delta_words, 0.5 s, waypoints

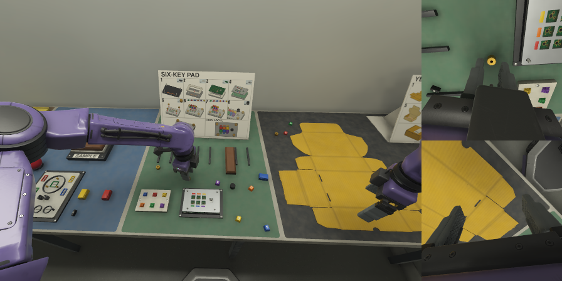R 446 483 198, 0 100 0, -66 0 -75, 94. L -89 592 353, 0 100 0, -29 0 -96, 27. Base. Camera 636, 0 75 66, 100 0 0

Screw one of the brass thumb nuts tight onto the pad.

R right 0 L left 1 down 30 tipaway 0 B500500500
